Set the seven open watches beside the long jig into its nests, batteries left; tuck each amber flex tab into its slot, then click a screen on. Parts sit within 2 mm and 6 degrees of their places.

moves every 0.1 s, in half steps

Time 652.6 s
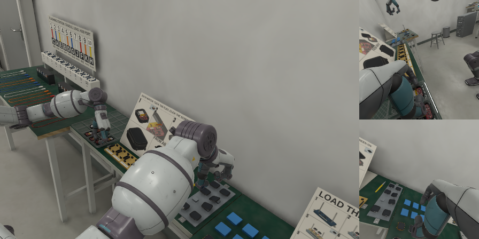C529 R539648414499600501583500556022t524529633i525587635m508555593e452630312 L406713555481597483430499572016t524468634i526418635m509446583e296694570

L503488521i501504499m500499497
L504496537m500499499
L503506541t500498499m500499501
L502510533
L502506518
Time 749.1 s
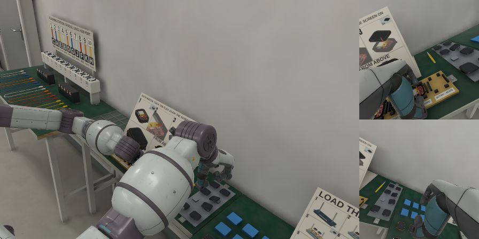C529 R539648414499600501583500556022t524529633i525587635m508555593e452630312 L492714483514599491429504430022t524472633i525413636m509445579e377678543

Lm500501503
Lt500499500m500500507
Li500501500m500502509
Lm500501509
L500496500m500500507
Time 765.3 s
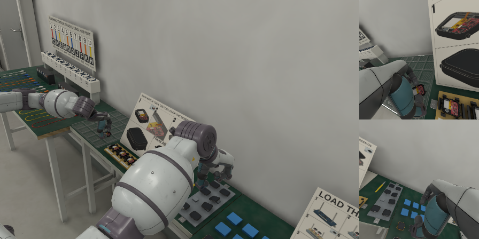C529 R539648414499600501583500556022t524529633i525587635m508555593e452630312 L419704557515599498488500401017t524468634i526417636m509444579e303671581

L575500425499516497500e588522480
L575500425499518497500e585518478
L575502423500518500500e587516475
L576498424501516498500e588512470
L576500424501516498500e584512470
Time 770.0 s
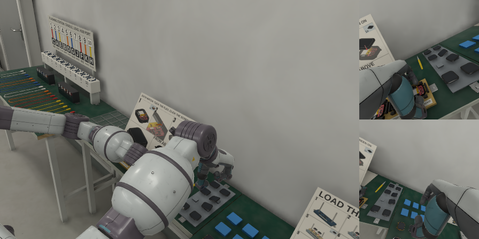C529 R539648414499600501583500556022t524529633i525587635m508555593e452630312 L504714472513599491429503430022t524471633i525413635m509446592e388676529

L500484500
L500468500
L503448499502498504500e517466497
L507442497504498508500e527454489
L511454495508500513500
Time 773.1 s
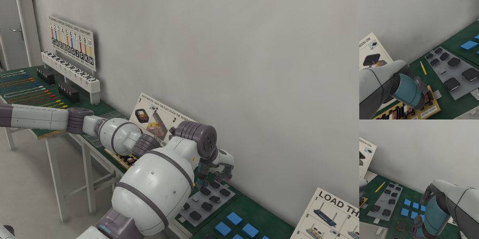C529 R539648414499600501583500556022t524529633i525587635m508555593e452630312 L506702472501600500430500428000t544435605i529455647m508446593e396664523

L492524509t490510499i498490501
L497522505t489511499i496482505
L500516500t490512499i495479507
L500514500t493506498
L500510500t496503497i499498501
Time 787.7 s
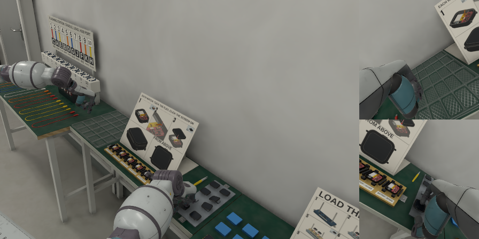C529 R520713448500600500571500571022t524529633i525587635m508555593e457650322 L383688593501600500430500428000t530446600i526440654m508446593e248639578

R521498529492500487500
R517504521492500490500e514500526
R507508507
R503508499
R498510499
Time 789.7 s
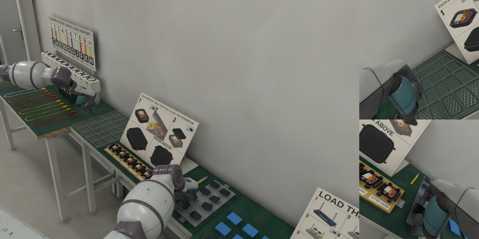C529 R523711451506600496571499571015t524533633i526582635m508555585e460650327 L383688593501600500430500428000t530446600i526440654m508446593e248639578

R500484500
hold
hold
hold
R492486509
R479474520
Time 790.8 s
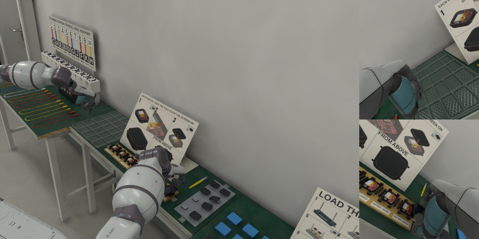C529 R509706465506600496571499571014t524533633i526582635m508555585e464651337 L383688593501600500430500428000t530446600i526440654m508446593e248639578

R424500576501500503500e520512560
R425502575e518516566
R427500576e517516567
R425500575e516514572
R424500576e514516575
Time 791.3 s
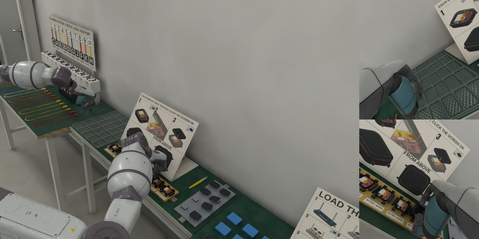C529 R487706487504600497571499571014t524533633i526582635m508555585e469654354 L383688593501600500430500428000t530446600i526440654m508446593e248639578

R425500577e512514581
R427500576e510512582
R425500575501500503500e506512584
R425498575e502514589
R425500575e499514591
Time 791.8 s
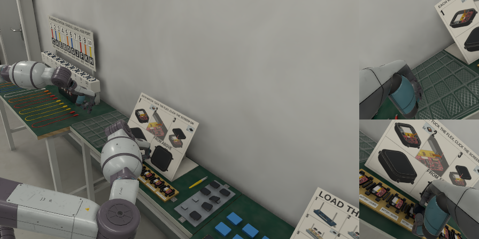C529 R468706506503600497571500571014t524533633i526582635m508555585e471658377 L383688593501600500430500428000t530446600i526440654m508446593e248639578

R427500576e496512591
R427500576e492510594
R424500576e488510596
R424498576502500501500e483508595
R428500574e480510590
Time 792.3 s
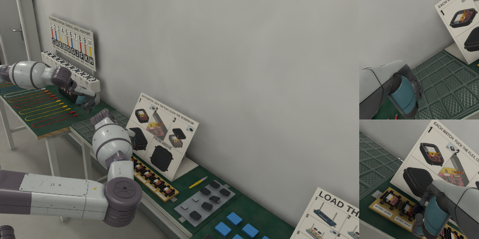C529 R446706528502600497571500570014t524533633i526582635m508555585e468661403 L383688593501600500430500428000t530446600i526440654m508446593e248639578

R433506566e477510584
R442510557e478510572
R457514541e481510550
R474516528e487510530
R487510513
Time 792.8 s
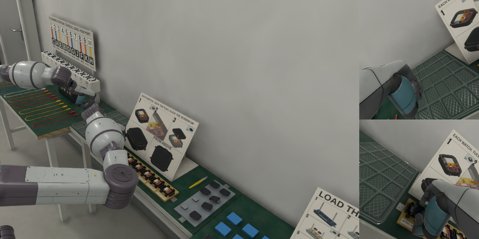C529 R433708541502600497571501570014t524533633i526582635m508555585e462663420 L383688594501600500430500428000t530446600i526440654m508446593e248639578

hold
hold
hold
R502508501
R503516502
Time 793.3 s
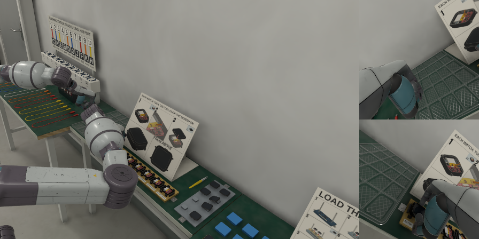C529 R432710542502600498571500570014t524533633i526582635m508555585e462664420 L383688593501600500430500428000t530446600i526440654m508446593e248639578

R502516501
R501512498t500501500m500500499
Ri500499500m500500499
R500504500t500499500i500501500m500500501
Rm500500501
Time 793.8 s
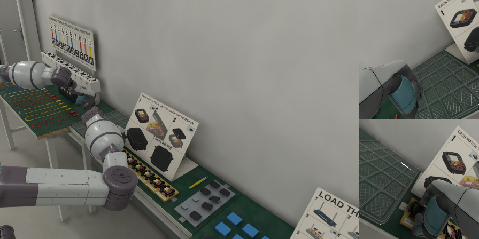C529 R432712543502600498571500570015t524533633i526582635m508555584e462666420 L383688593501600500430500428000t530446600i526440654m508446593e248639578

Rt500498500i500502500
hold
Rt500496500i499504500
Rt500497500i499504500m500500501
Rm500500504
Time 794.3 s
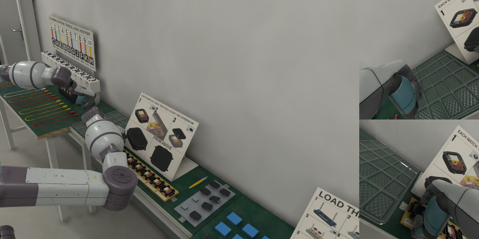C529 R432712543502600498571500570021t524529633i525587636m508555586e462666420 L383688593501600500430500428000t530446600i526440654m508446593e248639578

Rm500500506
R500498500
R500490500m500500504
R499482497
R494486491
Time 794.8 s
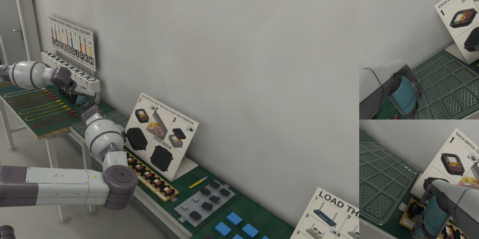C529 R432710542502600498571500571022t524529633i525587636m508554593e462665420 L383688593501600500430500428000t530446600i526440654m508446593e248639578

R488494482
R486502478e505498486
R487504479
R492508487
R496512495
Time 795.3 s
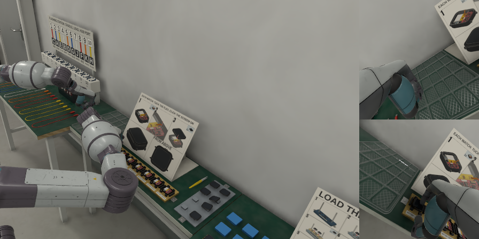C529 R429711538502600498571500571022t524529633i525587635m508554593e463665417 L383688593501600500430500428000t530446600i526440654m508446593e248639578

R500516500
R500522500
R498530499499500502500
R498536499
R498534499i499502503
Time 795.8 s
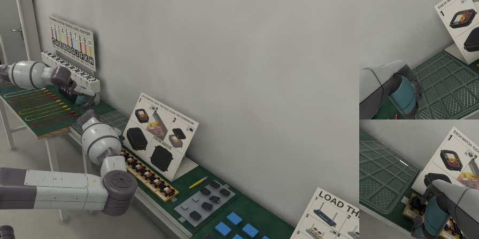C529 R429713538503600500571498570021t524529633i526586631m508554593e462667416 L383688593501600500430501428000t530446600i526440654m508446593e248639578

Ri499503505
Ri499504506
Ri499504507
R497528498i498505508
R498520499i498506508
R500510500i498506508
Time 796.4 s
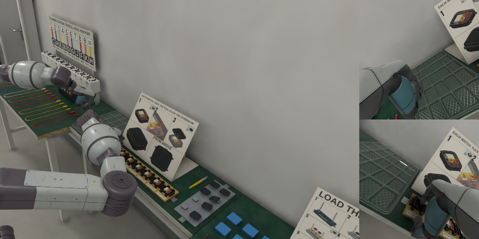C529 R429712538503600500571498570021t524529633i526585633m508554593e462668416 L383688593501600500430501428000t530446600i526440654m508446593e248639578

R502504501i498507507e503490507
R503498499i498507506e504486505
R508484496i499508505e504484501
R516474487e508482488
R535474466i500500498e517482461
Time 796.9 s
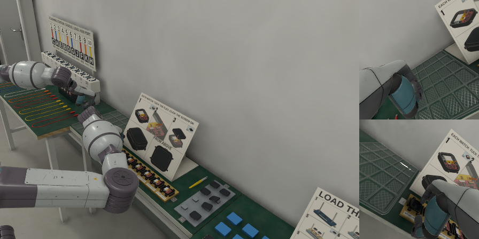C529 R431708537502600498571500570025t524529633i524593641m508554593e464664416 L383688594501600500430500428000t530446600i526440654m508446593e248639578

R554480445i501496495e523484434
R572490430i501495495e524488412
R578496425e520488403
R577502422498500499500e517490400
R577502422e512488401
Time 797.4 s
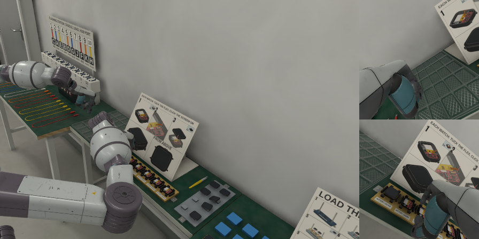C529 R447706521502600498571500570022t524529633i525588635m508554593e470661392 L383688593501600500430501428000t530446600i526440654m508446593e248639578

R578500425e507488401
R579498423e503486403
R577502422e499486405
R579500423498498499500e495484407
R579500423e491484409
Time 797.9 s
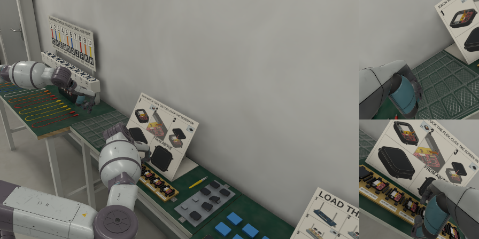C529 R468706500503600497571500571022t524529633i525588635m508554593e470657366 L383688593501600500430500428000t530446600i526440654m508446593e248639578

R577502422e488484414
R577500422e486484418
R579500423e484482421
R579500423
R579500423498500499500
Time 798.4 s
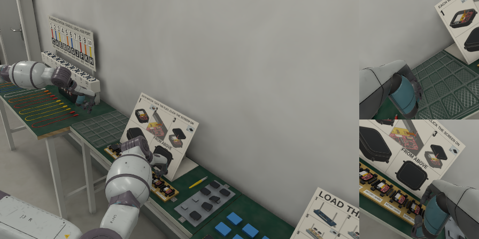C529 R492706477504600497570500571022t524529633i525588635m508554593e466652344 L383688593501600500430501428000t530446600i526440654m508446593e248639578

R576500424
R577502422e479484442
R579500423e479480445
R579498423e479486449
R577502422e480488455
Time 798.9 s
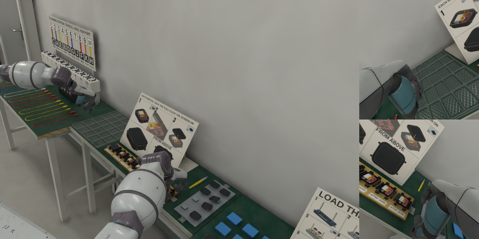C529 R511706458504600496570500571022t524529633i525588635m508554593e461649328 L383688593501600500430500428000t530446600i526440654m508446593e248639578

R576502424498500499500e483488462
R571502432e486490471
R559508441e489492478
R546514454e491498484
R530518470
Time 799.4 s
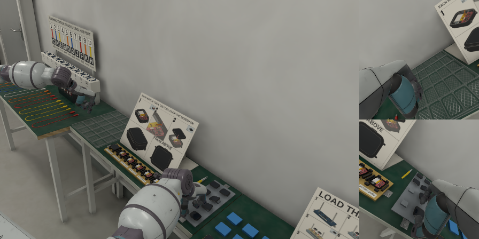C529 R530707440504600495570501571022t524529633i525588635m508554593e457646321 L383688593501600500430500428000t530446600i526440654m508446593e248639578

R515512486
hold
hold
hold
R505516506501500498500
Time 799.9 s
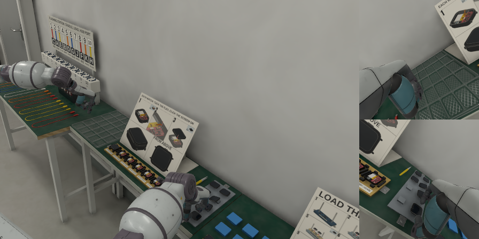C529 R532709437504600495570500571022t524529633i525588635m508554593e457647320 L383688593501600500430500428000t530446600i526440654m508446593e248639578

R511532512502500497500
R509532511
R504518505
R500506500
hold
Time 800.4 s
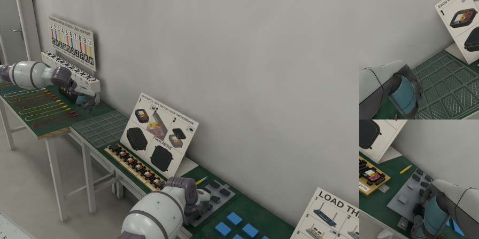C529 R534715439506600496570499571022t524529633i525588635m508554593e457649322 L383688593501600500430500428000t530446600i526440654m508446593e248639578

hold
Ri500498500
Rt500504500i501495500
hold
Rt500504500i501495500
Ri500495500
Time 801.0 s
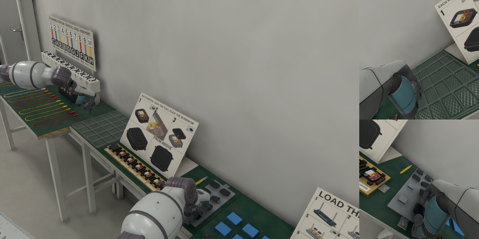C529 R534714439506600496570499571017t524532633i526583635m508554593e457649322 L383688593501600500430500428000t530446600i526440654m508446593e248639578

Rt500498500i500499500
Rt500500499i500498499m500500498
Rt500501499m500500496
Rt500503499i500497499
Rm500500496
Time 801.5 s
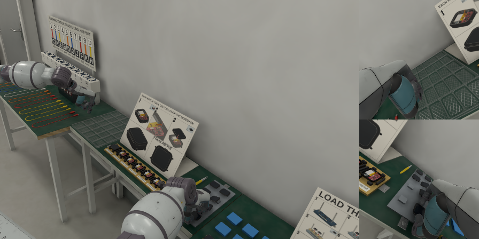C529 R534714439506600496570499571016t524532633i526582635m508554589e457649322 L383688593501600500430500428000t530446600i526440654m508446593e248639578

Ri501496499m500500496
R500496500m500500496
R500488500
R502480501t500502499
R500476500
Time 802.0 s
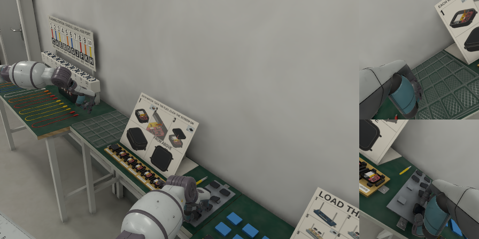C529 R534712439506600496570499571015t524533633i526581635m508554585e457649322 L383688593501600500430500428000t530446600i526440654m508446593e248639578

R500484500
hold
hold
hold
hold
R492486509
